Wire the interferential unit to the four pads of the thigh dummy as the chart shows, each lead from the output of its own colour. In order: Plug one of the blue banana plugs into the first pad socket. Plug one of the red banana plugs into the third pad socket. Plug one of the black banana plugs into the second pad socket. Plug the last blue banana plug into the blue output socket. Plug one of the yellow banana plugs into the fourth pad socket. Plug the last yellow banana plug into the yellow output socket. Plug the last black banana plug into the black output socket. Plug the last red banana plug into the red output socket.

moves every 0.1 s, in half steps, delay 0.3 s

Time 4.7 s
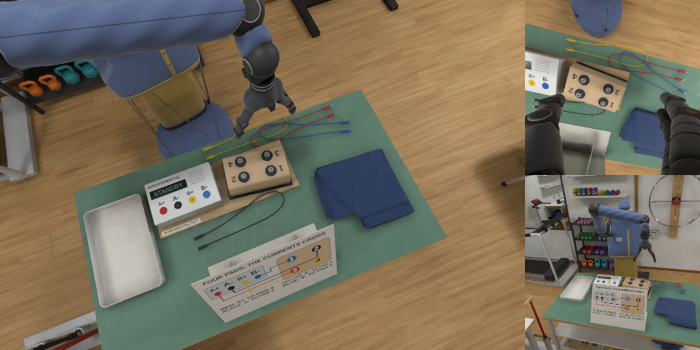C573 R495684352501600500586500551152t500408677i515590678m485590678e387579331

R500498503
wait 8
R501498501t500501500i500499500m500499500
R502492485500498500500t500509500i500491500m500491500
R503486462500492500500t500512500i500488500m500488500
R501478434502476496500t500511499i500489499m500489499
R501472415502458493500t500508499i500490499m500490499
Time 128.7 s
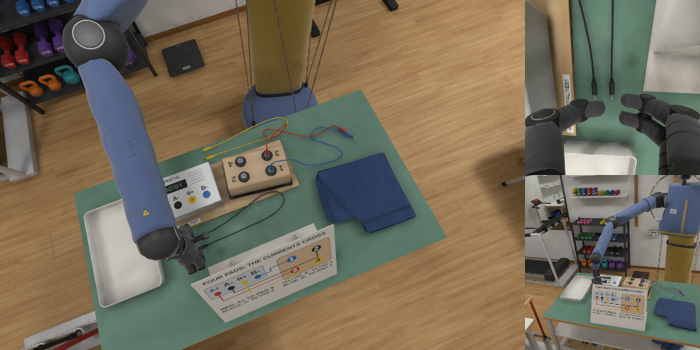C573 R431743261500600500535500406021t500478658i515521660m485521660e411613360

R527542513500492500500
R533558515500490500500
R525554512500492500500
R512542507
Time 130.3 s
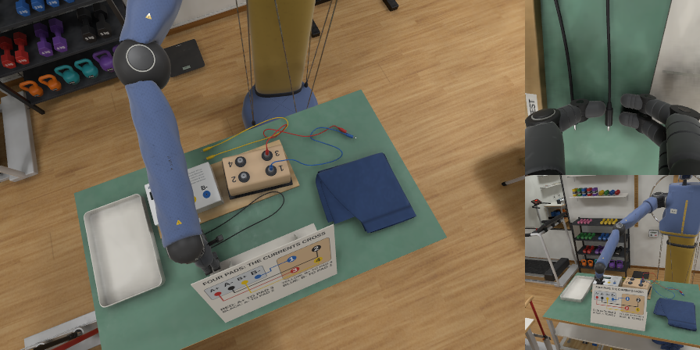C573 R440760259500600500541500409020t500478658i515521659m485521659e427626358

hold
R498504506m500500502
R496502505t500498502i500500502
Rm500501502
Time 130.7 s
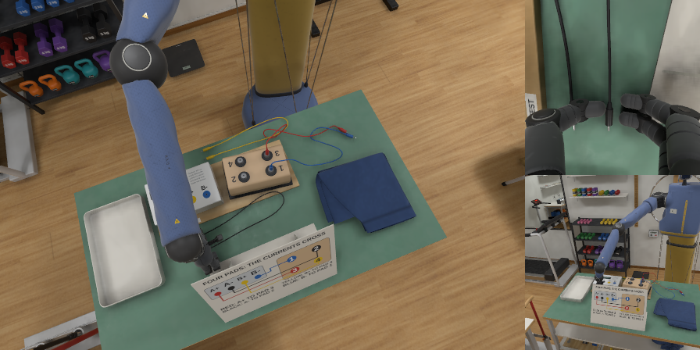C573 R439760259500600500541500409020t500478658i515521659m485521659e427626358

R495502507
Rt500498501i500501501
hold
Rm500502502
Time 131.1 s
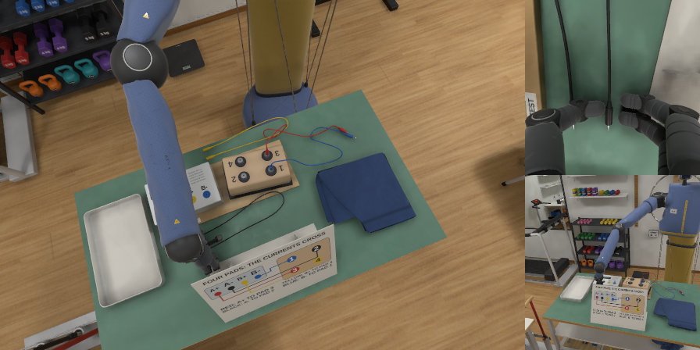C573 R439760259500600500541500409020t500478659i515520660m485520660e427626358

Ri500502501
hold
hold
Rt500505500i500495500m500495500
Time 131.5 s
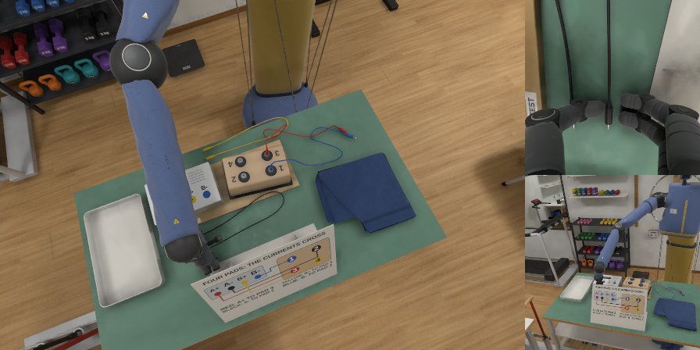C573 R439760259500600500542500409020t500477659i515520660m485520660e427626358

hold
Rt500505500i500495500m500495500
Rt500503500i500495500m500495500
Rt500503500i500496500
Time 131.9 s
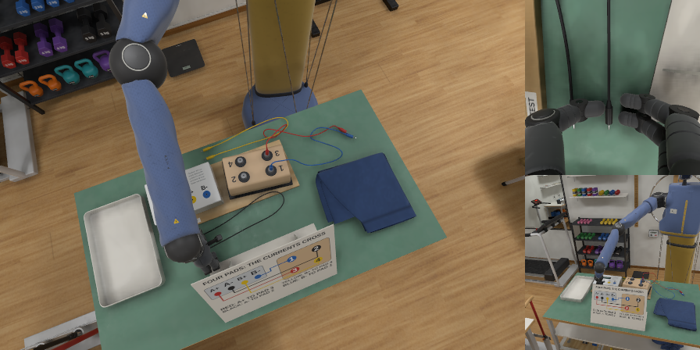C573 R439760259500600500541500409014t500481658i515517660m485517660e427626358

Rt500503500i500496500m500496500
Rt500498501i500496501m500501501
Ri500496501
Ri500495500
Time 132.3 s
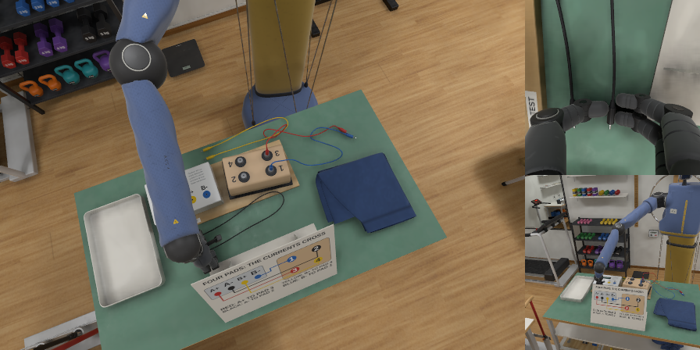C573 R439760259500600500541500409006t500484658i515513659m485513659e427626358

Ri500499500
Rt500507497i500496498m500496498
Rt500513493i500492495m500491495
Rt500517490i500488492m500487493
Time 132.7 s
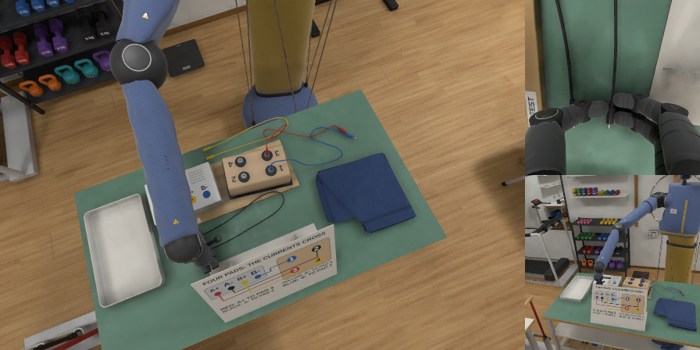C573 R439760259500600500541500409007t500482658i515509660m485513660e427626358

Ri500487493m500487494
R502498507
R502490507
R500482506t500515492
